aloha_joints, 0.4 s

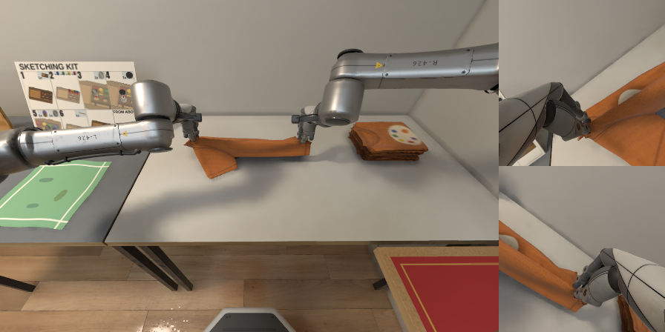R joints 94 65 -88 111 -123 64 -101, 636 -176 109, 12 -1 -99, 99 -1 12, 0, tips 17 43 135, 26 55 136, 7 55 135, -11 51 131. L joints 65 62 -65 127 39 -79 81, 646 185 111, 13 0 -99, -99 2 -13, 0, tips 17 -40 135, 25 -52 135, 6 -54 136, -11 -52 132. Torso joints 580. Base. Head 0 46. Camera 136 0 500, 69 0 -72, 0 -100 0
[1.127, 1.089, -1.134, 2.219, 0.688, -1.381, 1.408, 0.00, 0.017, -0.040, 0.135, 0.025, -0.052, 0.135, 0.006, -0.054, 0.136, -0.011, -0.052, 0.132, 1.638, 1.136, -1.536, 1.945, -2.139, 1.112, -1.760, 0.00, 0.017, 0.043, 0.135, 0.026, 0.055, 0.136, 0.007, 0.055, 0.135, -0.011, 0.051, 0.131, 0.580, 0.000, 0.000, 0.000, 0.001, 0.805]

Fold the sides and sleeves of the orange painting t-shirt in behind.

[1.153, 1.085, -1.118, 2.194, 0.707, -1.379, 1.387, 0.00, 0.019, -0.060, 0.128, 0.022, -0.044, 0.132, 0.006, -0.048, 0.134, -0.011, -0.052, 0.131, 1.653, 1.141, -1.523, 1.915, -2.119, 1.101, -1.790, 0.00, 0.019, 0.059, 0.129, 0.023, 0.046, 0.132, 0.007, 0.052, 0.133, -0.011, 0.052, 0.131, 0.580, 0.000, 0.000, 0.000, 0.001, 0.805]
